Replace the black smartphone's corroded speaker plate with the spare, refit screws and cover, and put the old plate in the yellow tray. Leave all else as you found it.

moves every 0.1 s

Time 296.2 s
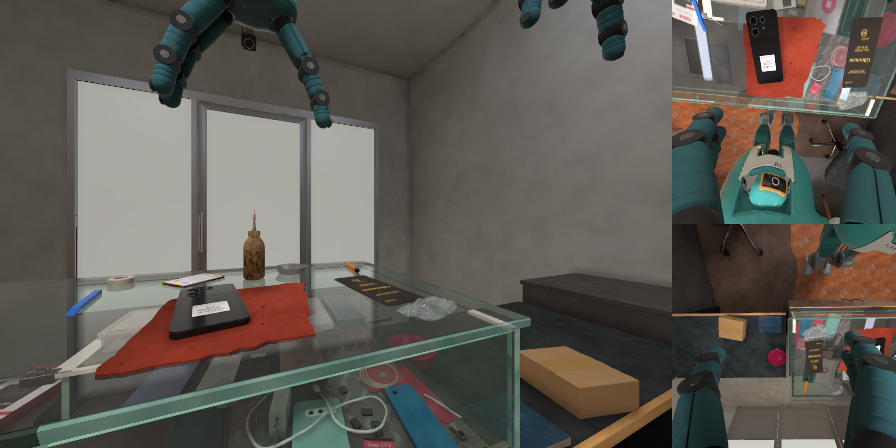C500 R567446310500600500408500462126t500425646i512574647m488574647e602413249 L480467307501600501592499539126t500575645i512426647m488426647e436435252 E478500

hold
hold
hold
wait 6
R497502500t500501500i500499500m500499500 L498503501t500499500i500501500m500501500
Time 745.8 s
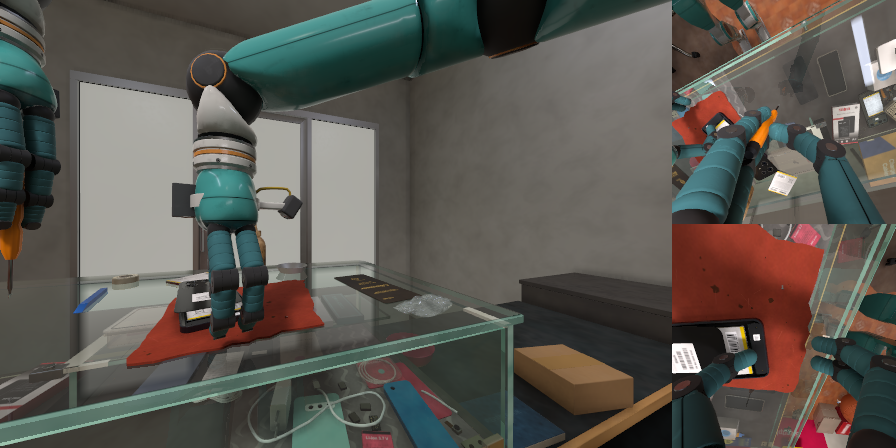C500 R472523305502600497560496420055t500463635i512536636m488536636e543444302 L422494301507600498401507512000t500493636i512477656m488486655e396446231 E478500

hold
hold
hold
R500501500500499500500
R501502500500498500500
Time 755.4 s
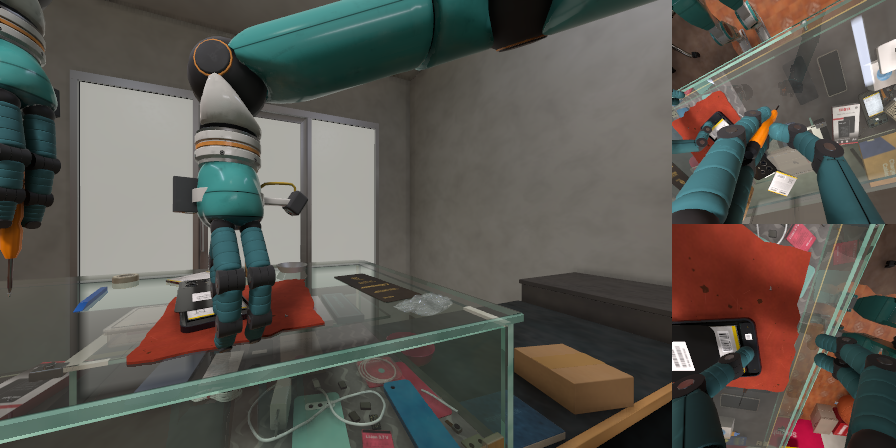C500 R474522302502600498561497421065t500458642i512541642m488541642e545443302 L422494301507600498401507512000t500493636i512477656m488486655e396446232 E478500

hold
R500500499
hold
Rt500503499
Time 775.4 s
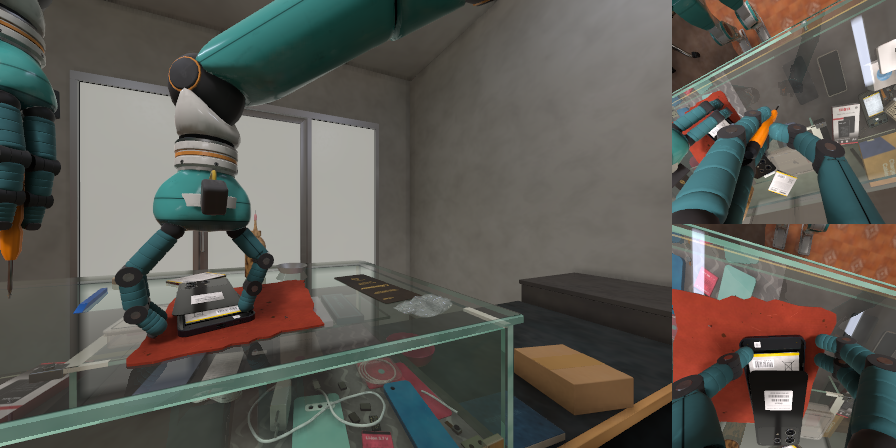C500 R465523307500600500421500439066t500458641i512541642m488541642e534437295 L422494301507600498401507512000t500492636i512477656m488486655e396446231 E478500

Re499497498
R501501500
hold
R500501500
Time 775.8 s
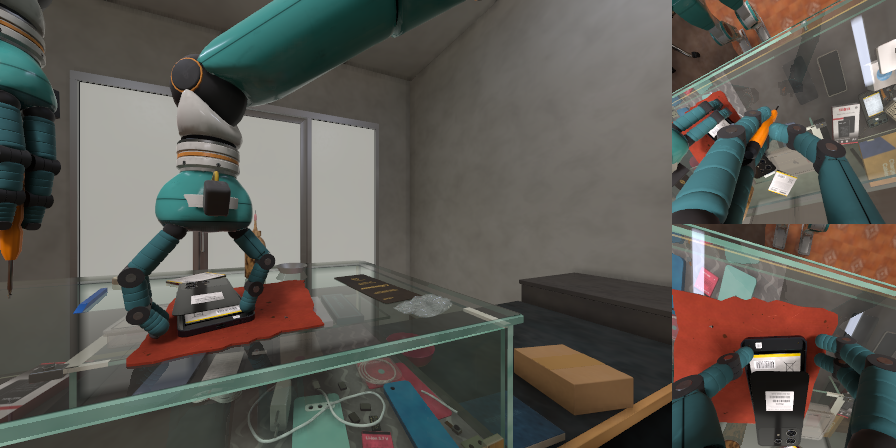C500 R465523307500600500421500439066t500458641i512541642m488541642e534436294 L422494301507600498401507512000t500492636i512477656m488486655e396446231 E478500

hold
hold
hold
R500500500
hold
hold
hold
Rt500500501
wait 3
Rt500499500
R499501500
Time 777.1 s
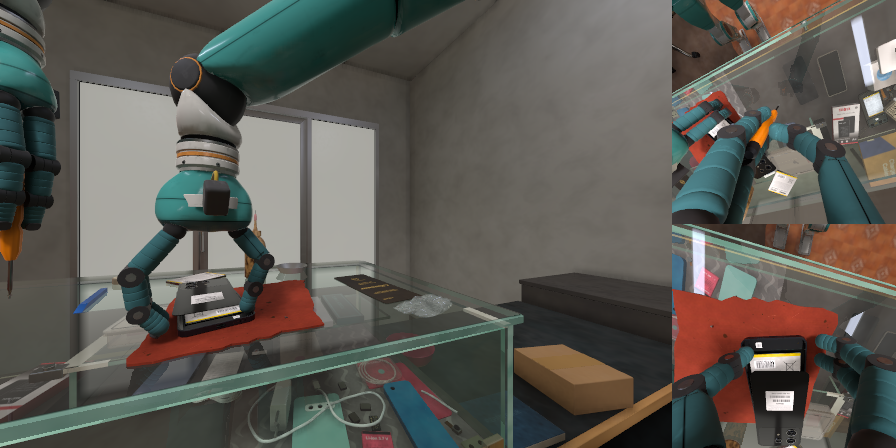C500 R465523308500600500421500439066t500458642i512541642m488541642e534436294 L422494301507600498401507512000t500492636i512477656m488486655e396446231 E478500

hold
R499501500
hold
R498501501
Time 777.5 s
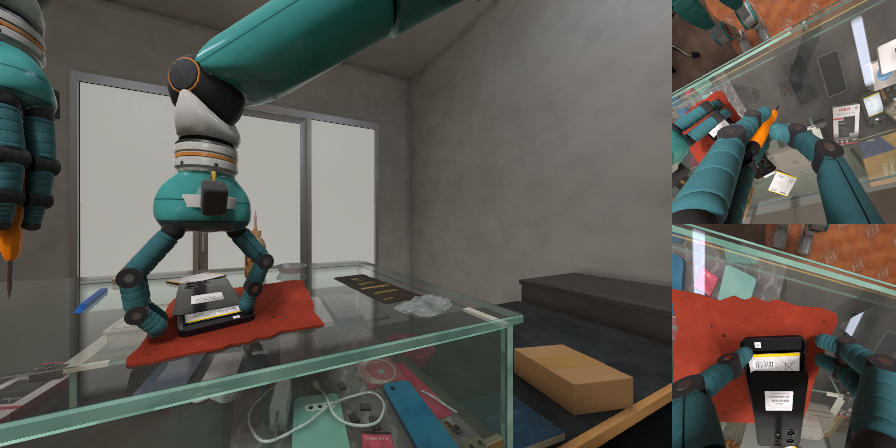C500 R465523308500600500421500439066t500457642i512541642m488541642e534436294 L422494301507600498401507512000t500493636i512477656m488486655e396446231 E478500

hold
hold
Rt500501499
hold
Rt500501500
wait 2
R501500500t500502500
R502500500
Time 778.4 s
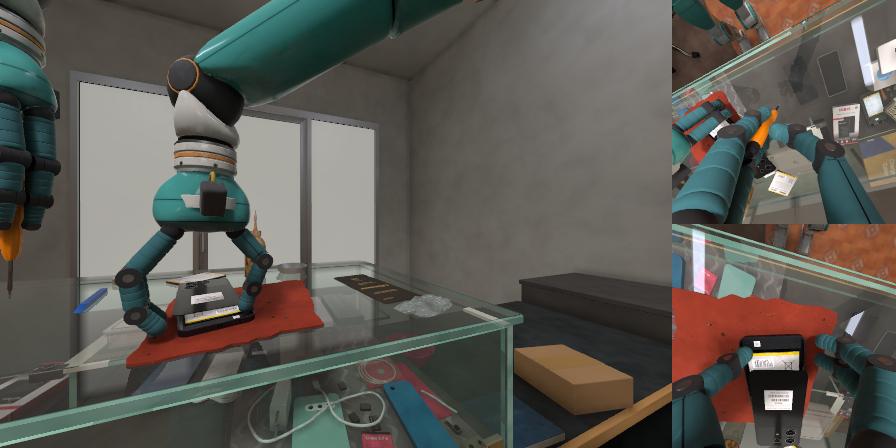C500 R465523308500600500421500439066t500457641i512541642m488541642e534436294 L422494301507600498401507512000t500492636i512477656m488486655e396446231 E478500

R502500499
R502500499
R502500499
R502500499
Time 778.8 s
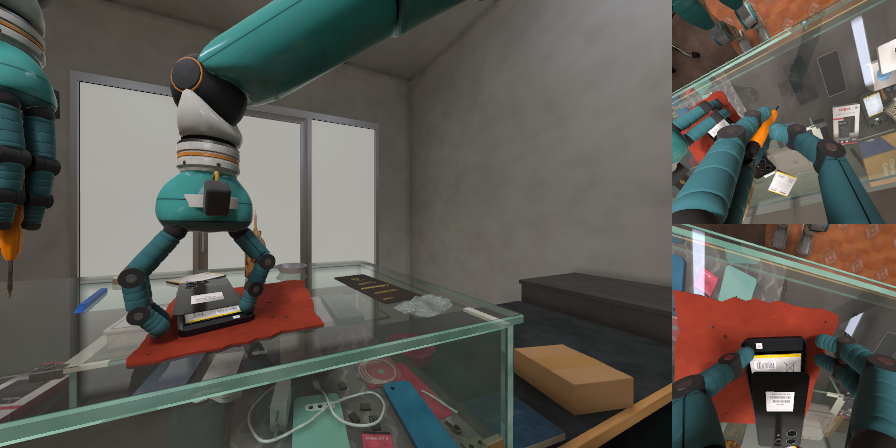C500 R465523307500600500421500439065t500459641i512541642m488541642e535436294 L422494301507600498401507512000t500492636i512477656m488486655e396446231 E478500

R501500499
R501500499
R500500499t500499500
hold
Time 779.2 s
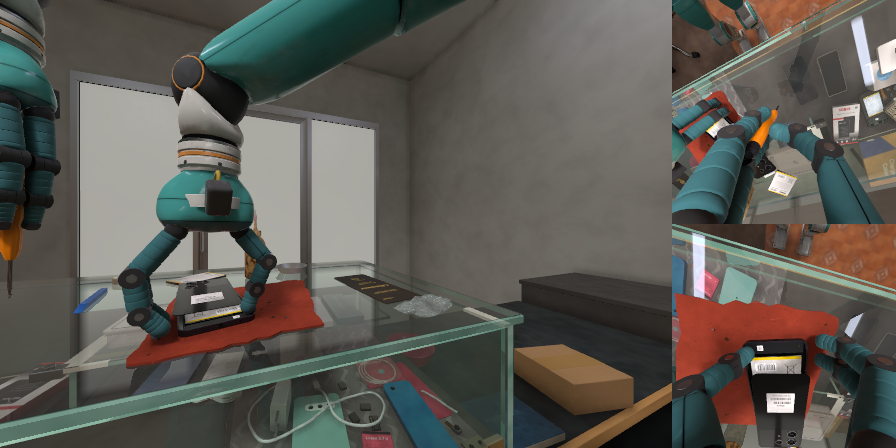C500 R466523307500600500421500439065t500459641i512541642m488541642e535436294 L422494301507600498401507512000t500493636i512477656m488486655e396446231 E478500

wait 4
R499500499
hold
R499500499
R499500500
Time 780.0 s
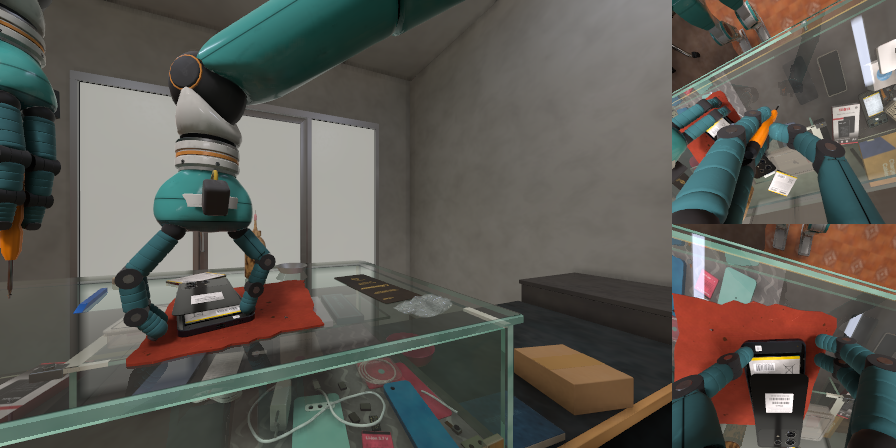C500 R465523307500600500421500439066t500458641i512541642m488541642e535436294 L422494301507600498401507512000t500492636i512477656m488486655e396446231 E478500

R498500500
R498500500
hold
R499500500
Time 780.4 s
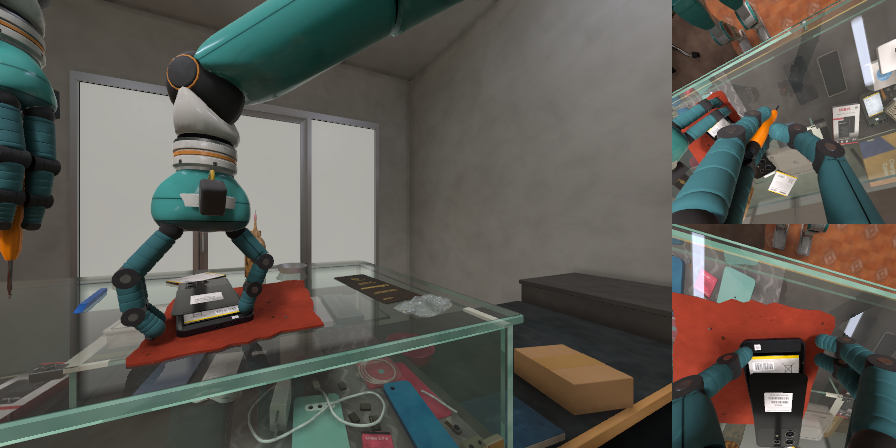C500 R465523307500600500421500439067t500457641i512541642m488541642e534436294 L422494301507600498401507512000t500493636i512477656m488486655e396446231 E478500

R499500500
R499500500t500502500
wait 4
R500500500
R501500500
R502500500
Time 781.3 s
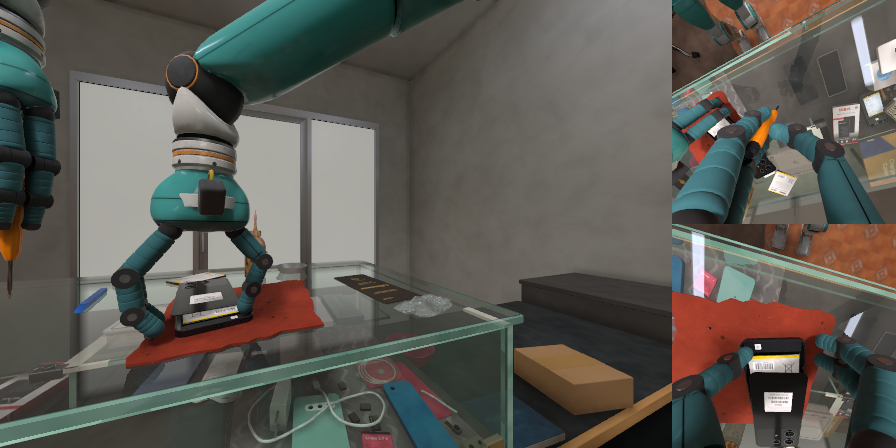C500 R465523307500600500421500439066t500458641i512541642m488541642e534436294 L422494301507600498401507512000t500492636i512477656m488486655e396446231 E478500

hold
R501499501
Rt500499500
R500500500t500499500
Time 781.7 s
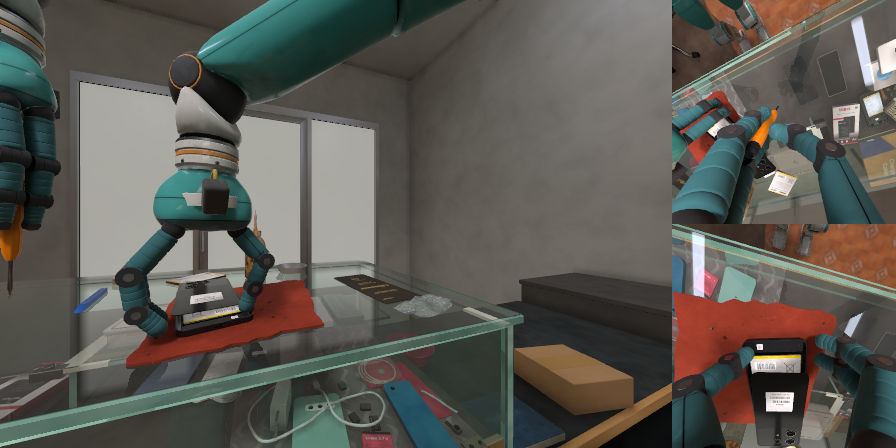C500 R465523307500600500421500439065t500459641i512541642m488541642e535436294 L422494301507600498401507512000t500492636i512477656m488486655e396446231 E478500

hold
R499500499
hold
R499500500
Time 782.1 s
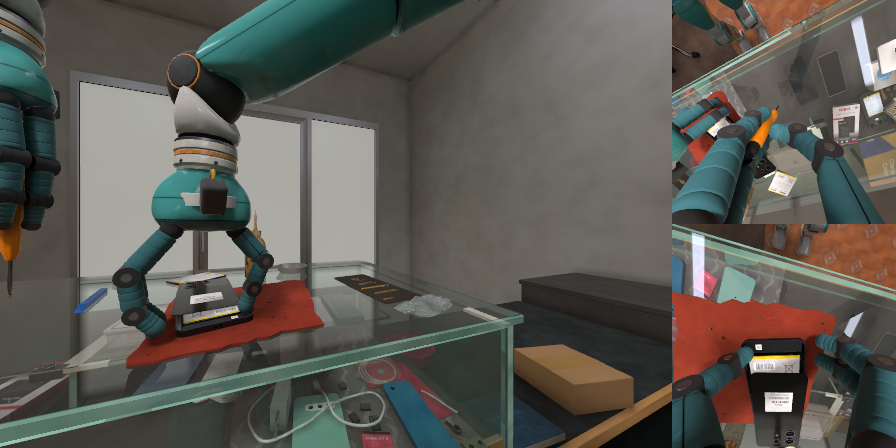C500 R465523307500600500421500439066t500458641i512541642m488541642e534436294 L422494301507600498401507512000t500493636i512477656m488486655e396446231 E478500

R499500500
hold
R499500500
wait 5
R499500500
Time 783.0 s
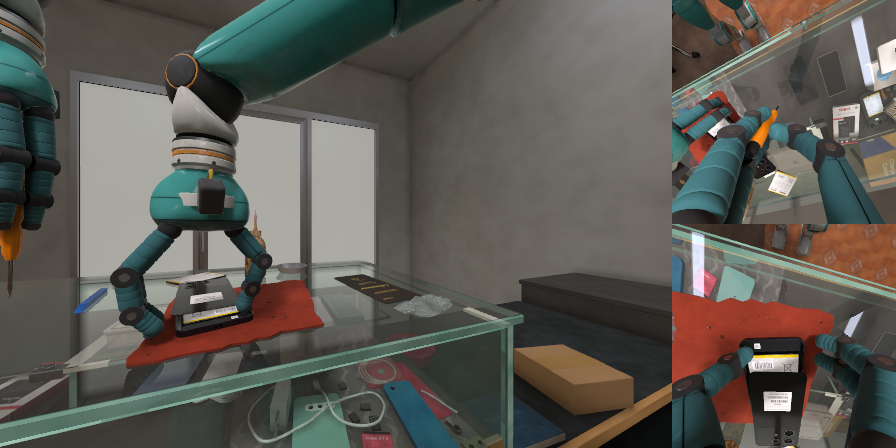C500 R464523307500600500421500439066t500458641i512541642m488541642e534436294 L422494301507600498401507512000t500492636i512477656m488486655e396446231 E478500

hold
hold
hold
hold
R500501500
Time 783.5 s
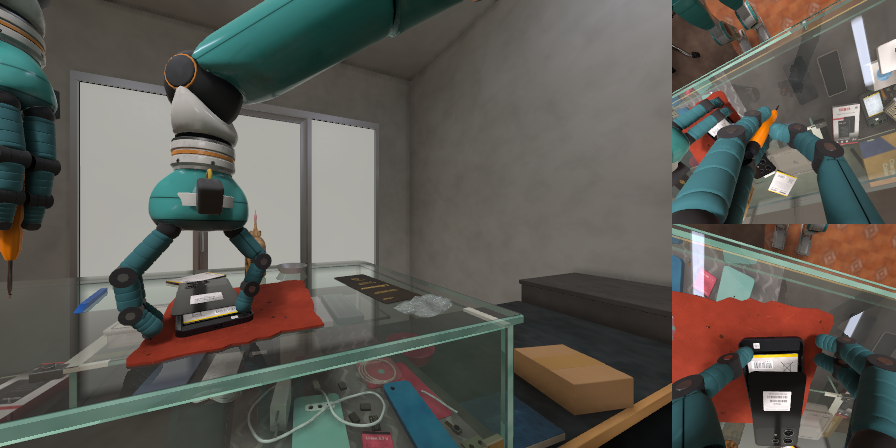C500 R464523307500600500421500439066t500458641i512541642m488541642e534436294 L422494301507600498401507512000t500493636i512477656m488486655e396446231 E478500

hold
hold
R500501500
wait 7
R501499500
R502499500
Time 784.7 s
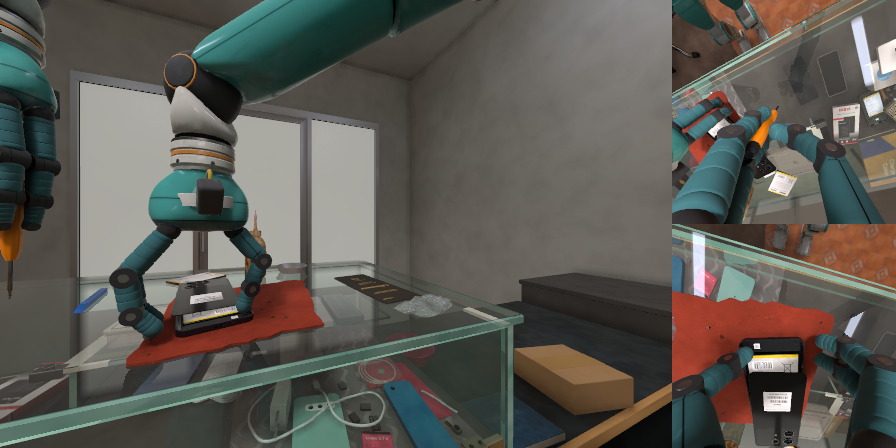C500 R465523307500600500421500439066t500458641i512541642m488541642e534436294 L422494301507600498401507512000t500492636i512477656m488486655e396446231 E478500

R502500500
R502500500
hold
hold
R500501501
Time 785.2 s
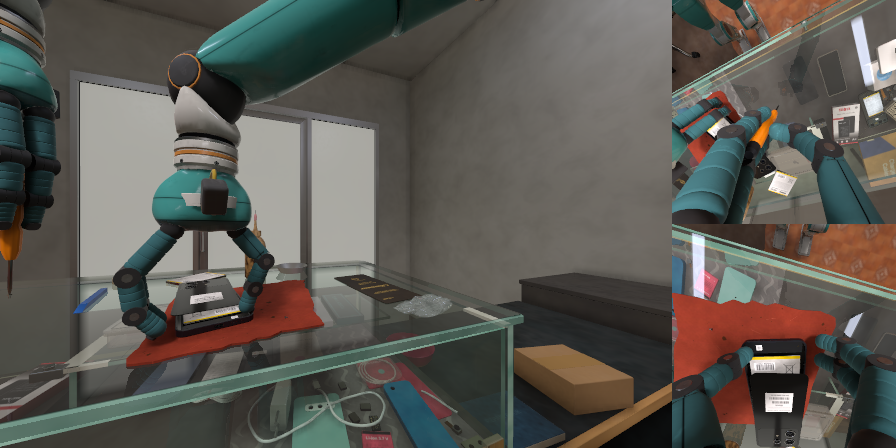C500 R465523307500600500421500439066t500458641i512541642m488541642e535436294 L422494301507600498401507512000t500493637i512477656m488486655e396446231 E478500

hold
hold
R500500499
R499500499
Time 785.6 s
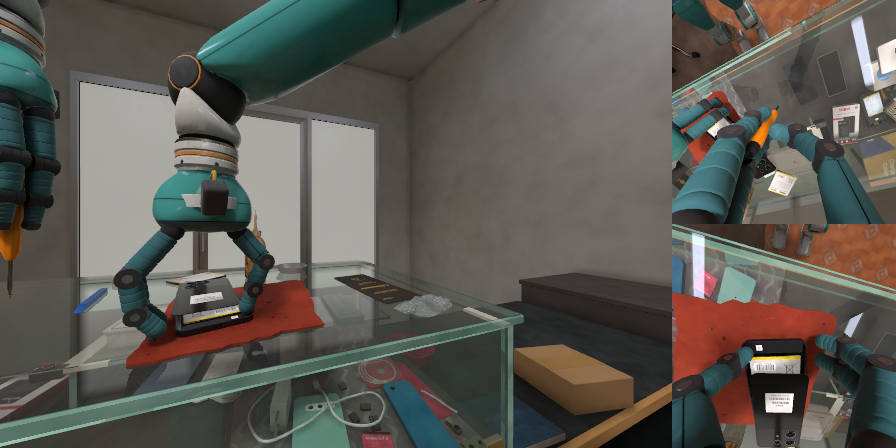C500 R465523307500600500421500439066t500458641i512541642m488541642e535436295 L422494301507600498401507512000t500493636i512477656m488486655e396446231 E478500

hold
R499500499
hold
hold
R499500500t500501500
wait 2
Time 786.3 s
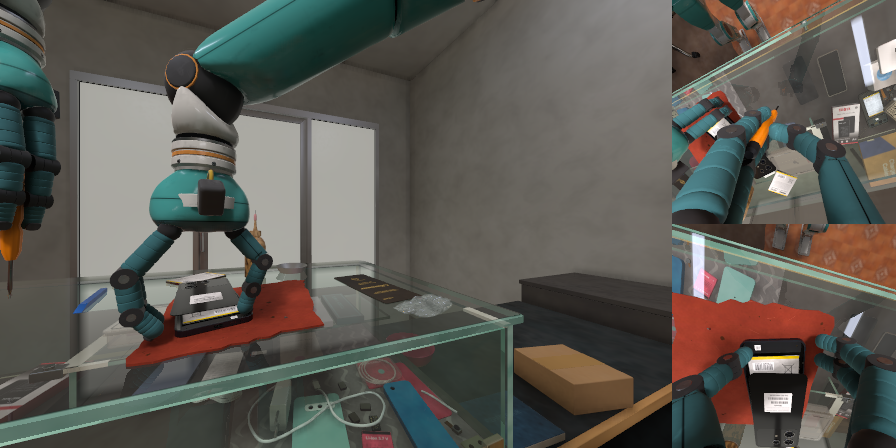C500 R465523306500600500421500439066t500457641i512541642m488541642e534436294 L422494301507600498401507512000t500492636i512477656m488486655e396446231 E478500

hold
hold
hold
Rt500502500
hold
hold
hold
R499500500
Rt500502500
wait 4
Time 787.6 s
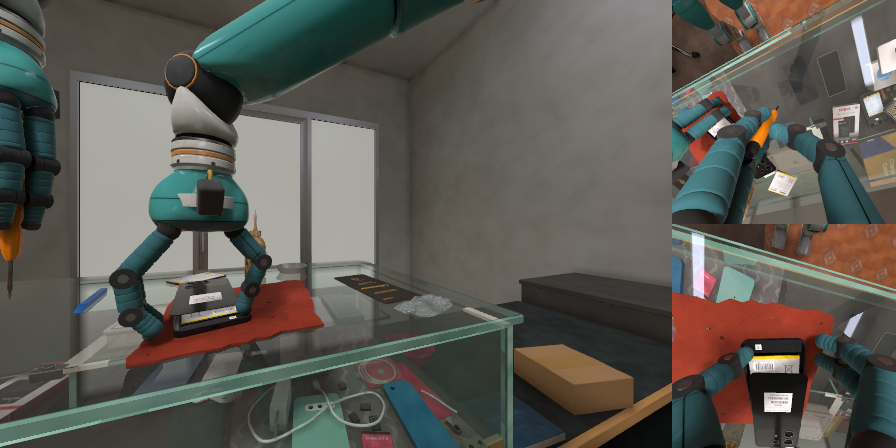C500 R464523306500600500421500439066t500458642i512541642m488541642e534436294 L422494301507600498401507512000t500492636i512477656m488486655e396446231 E478500

hold
hold
hold
R500500499
hold
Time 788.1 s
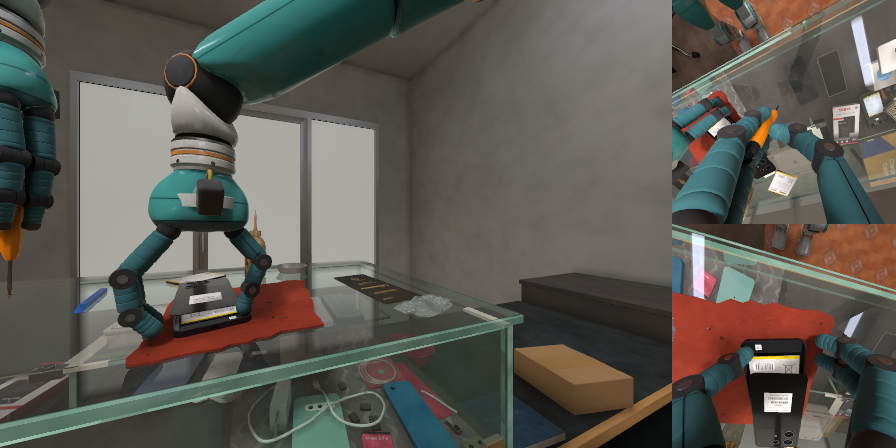C500 R465523306500600500421500439066t500458642i512541642m488541642e534436294 L422494301507600498401507512000t500493636i512477656m488486655e396446231 E478500

hold
hold
R499500500
hold
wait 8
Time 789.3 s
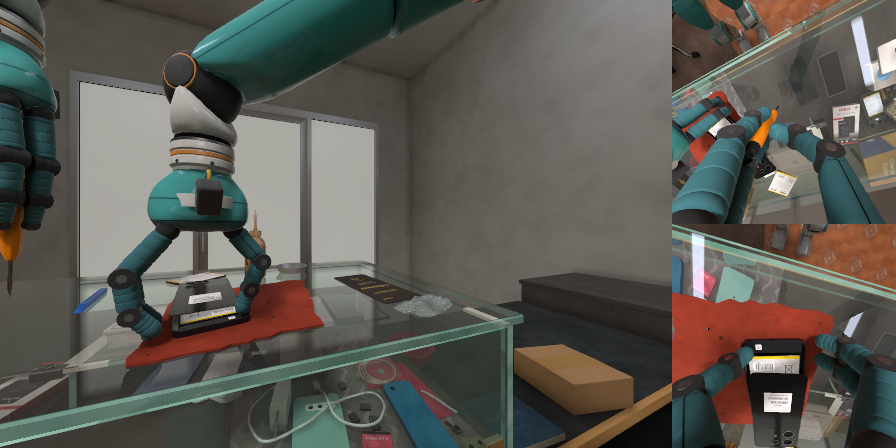C500 R464523306500600500421500439066t500458642i512541642m488541642e534436294 L422494301507600498401507512000t500493636i512477656m488486655e396446231 E478500

hold
R499499500
hold
hold
Rt500499500
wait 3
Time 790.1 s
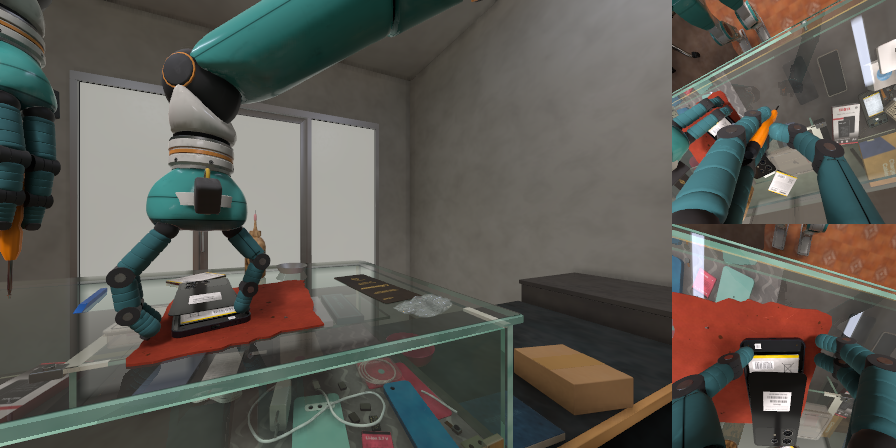C500 R464523306500600500421500439066t500458642i512541642m488541642e534436294 L422494301507600498401507512000t500492636i512477656m488486655e396446231 E478500

hold
R500499500t500504494i500495494m500495494
Rt500506498i500496500m500496500
R500499500t500514498i500490499m500490499
Rt500501498i500499497m500499497
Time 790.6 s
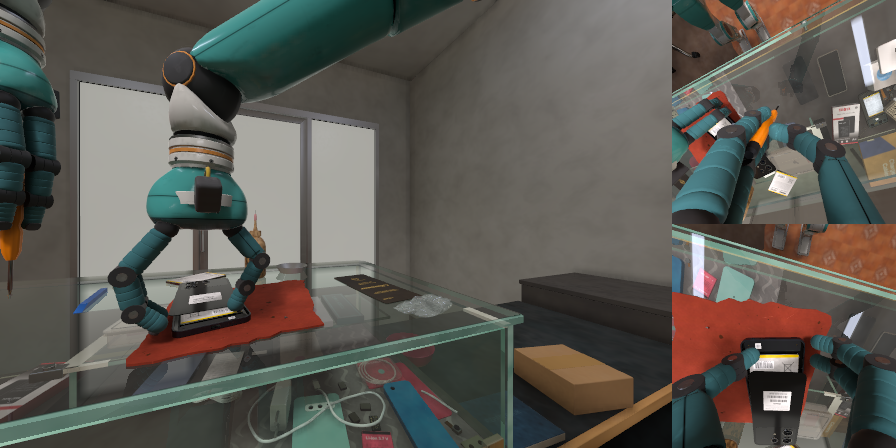C500 R464522306500600500421500439049t500468639i512534640m488534640e534436294 L422494301507600498401507512000t500492636i512477656m488486655e396446231 E478500

Rt500504499i500496498m500496498
Rt500511498i500491497m500491497
Rt500496498i500503498m500503498
Rt500498500i500500499m500500499
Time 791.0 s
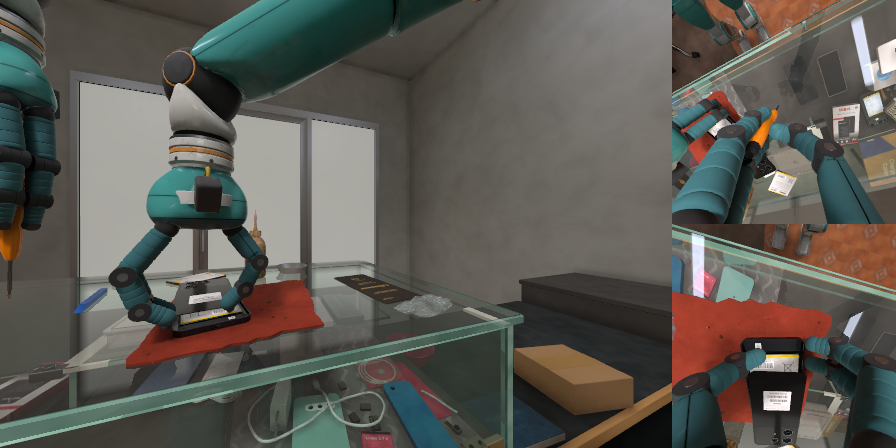C500 R464522306500600500421500439044t500470636i512531637m488531637e534436294 L422494301507600498401507512000t500493636i512477656m488486655e396446231 E478500

Rt500490499i500507499m500507499
hold
R501500500
R503501502499502502500
